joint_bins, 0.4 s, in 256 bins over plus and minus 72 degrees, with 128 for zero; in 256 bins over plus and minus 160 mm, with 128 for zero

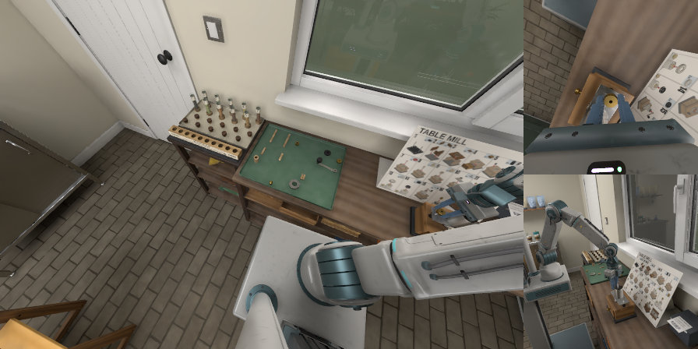R joints 64 37 23 104 -20 44 -151, 405 -369 142, -1 0 -100, 86 50 -1, 24. Torso joints 539. Base. Camera -14 173 754, 47 18 -87, 35 -94 0

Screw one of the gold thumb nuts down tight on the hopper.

128 129 128 128 128 127 128 0 128 128 128 128
